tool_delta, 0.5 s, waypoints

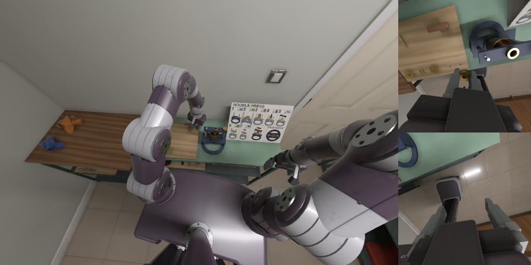R 357 605 172, 0 100 0, 97 0 -23, 94. L -14 685 458, -1 100 0, 88 0 -47, 25. Camera 936, 0 85 52, 100 0 0

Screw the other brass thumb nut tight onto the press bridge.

R500501500500500500500 L542546490500499470490
